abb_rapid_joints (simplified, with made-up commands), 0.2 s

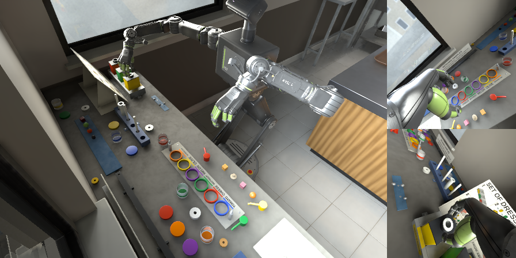R joints 87 76 -85 75 117 -62 -51, 509 -459 146, 6 1 -100, 73 68 5, 48, tips 15 15 125, 24 78 125, 6 78 125, -10 41 63, -22 40 57. L joints 141 72 -106 113 93 -86 40, 425 327 348, -1 0 -100, -100 0 1, 58, tips 15 -11 124, 24 -83 125, 7 -83 125, -10 -40 66, -22 -39 60. Torso joints 457. Base. Camera 872 785 962, -38 -57 -73, -83 55 1
T_ROB_R: MoveAbsJ [86.8,75.7,-85.3,75.4,117.4,-62.3,-51.0], v10, fine, tool0;
T_ROB_R: g_MoveTo 47.8;
T_ROB_R: Set_thumb [15.2,15.5,124.6];
T_ROB_R: Set_index [24.3,78.5,125.5];
T_ROB_R: Set_middle [5.9,78.1,125.0];
T_ROB_R: Set_ring [-9.8,41.1,63.1];
T_ROB_R: Set_little [-21.8,39.5,56.5];
T_ROB_L: MoveAbsJ [140.5,72.1,-106.3,113.0,92.7,-85.8,40.0], v10, fine, tool0;
T_ROB_L: g_MoveTo 57.6;
T_ROB_L: Set_thumb [14.7,-10.6,124.3];
T_ROB_L: Set_index [24.1,-83.2,125.2];
T_ROB_L: Set_middle [6.7,-83.1,125.3];
T_ROB_L: Set_ring [-9.7,-40.1,65.8];
T_ROB_L: Set_little [-21.6,-38.8,59.6];
Set_torso [457.0];
Set_base [0.0,0.0,0.0];

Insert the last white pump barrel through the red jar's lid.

T_ROB_R: g_MoveTo 47.9;
T_ROB_R: Set_thumb [15.3,15.7,124.6];
T_ROB_R: Set_index [24.3,79.2,125.5];
T_ROB_R: Set_middle [5.8,78.5,125.0];
T_ROB_R: Set_ring [-9.8,41.1,65.8];
T_ROB_R: Set_little [-21.4,39.6,58.1];
T_ROB_L: g_MoveTo 57.8;
T_ROB_L: Set_thumb [14.8,-11.2,124.5];
T_ROB_L: Set_index [24.1,-83.4,125.2];
T_ROB_L: Set_middle [6.6,-82.5,125.3];
T_ROB_L: Set_ring [-9.8,-40.0,65.8];
T_ROB_L: Set_little [-21.4,-38.8,59.6];
Set_base [0.2,-0.1,0.0];
